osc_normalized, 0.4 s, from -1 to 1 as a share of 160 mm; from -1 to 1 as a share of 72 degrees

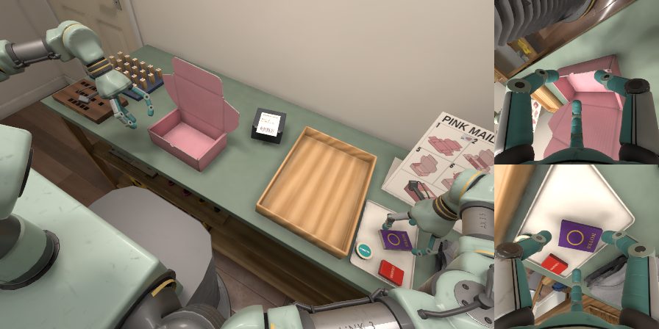R 536 -560 73, 0 -1 -100, 18 -98 1, 86, tips 0 -51 147, 44 25 147, -44 26 147. L 402 298 161, 0 -50 -87, 1 87 -50, 62, tips 0 39 146, 34 -19 146, -34 -19 146. Base. Camera 85 -248 680, 54 25 -80, 50 -86 7

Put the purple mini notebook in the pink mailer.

[-0.002, -0.001, -0.005, 0.000, 0.000, 0.061, -0.20, 0.000, 0.000, 0.000, 0.000, 0.000, 0.000, 0.000, 0.000, 0.000, 0.000, 0.000, 0.000, 0.000, 0.000, 0.000, 0.12, 0.000, 0.000, 0.000, 0.000, 0.000, 0.000, 0.000, 0.000, 0.000, 0.000, 0.000, 0.000]
